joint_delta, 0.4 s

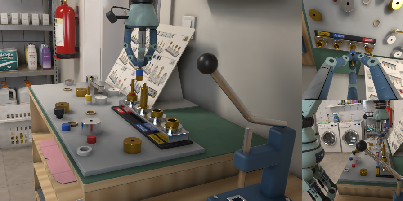R joints 11 35 73 2 65 -82, 578 -108 183, 1 1 -100, 33 95 1, 2, tips 0 -9 146, 8 5 147, -8 5 146. Torso joints 285. Base. Camera 239 -889 325, 42 86 -28, 91 -42 5

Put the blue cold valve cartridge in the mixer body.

R545571433504497454498t500513493i484490489m516491490 B500500500
